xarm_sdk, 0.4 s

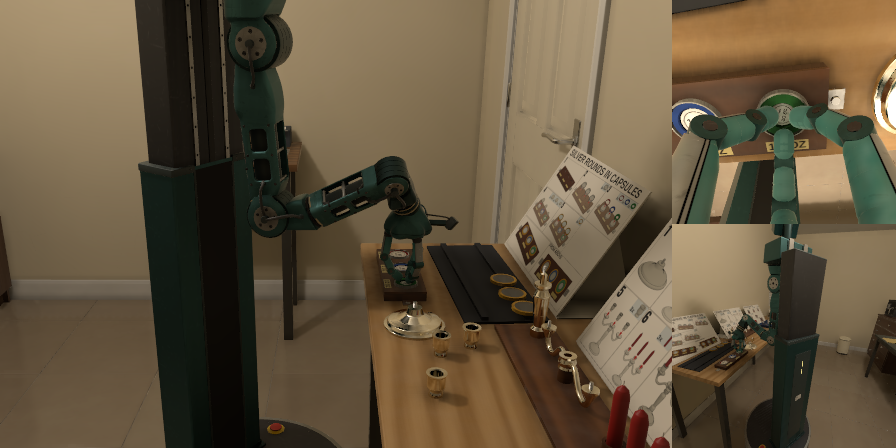R 325 170 44, 0 0 -100, -1 -100 0, 12, tips 0 -15 152, 12 7 152, -12 7 152. Base. Camera 968 -994 602, -55 77 -32, 81 58 0
arm.set_servo_cartesian([324.6, 170.0, 44.1, -180.0, 0.0, -0.3])
arm.set_gripper_position(70)
arm.move_thumb(0.0, -14.6, 152.1)
arm.move_index(12.4, 7.2, 152.0)
arm.move_middle(-12.3, 7.1, 152.0)
base.move(0.0, 0.0, 0.0)

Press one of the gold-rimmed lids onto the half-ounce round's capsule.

arm.set_servo_cartesian([324.5, 170.0, 55.3, -180.0, 0.0, -0.3])
arm.set_gripper_position(78)
arm.move_thumb(0.0, -15.1, 152.2)
arm.move_index(13.0, 7.4, 152.1)
arm.move_middle(-13.0, 6.9, 152.1)
